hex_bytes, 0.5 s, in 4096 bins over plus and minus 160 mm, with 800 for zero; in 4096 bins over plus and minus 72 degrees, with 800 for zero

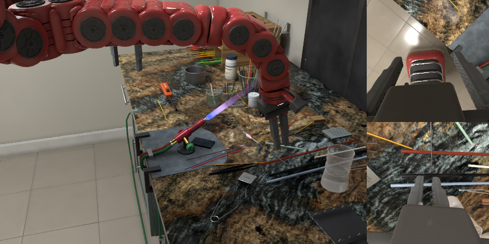R 235 513 808, 21 97 9, 92 -23 32, 12. L -182 397 1092, 0 100 0, 85 0 -52, 80. Camera 597, -1 48 88, 100 3 0

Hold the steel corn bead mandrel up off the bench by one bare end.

82C8238B57ED8117ABD81800801800800800800000
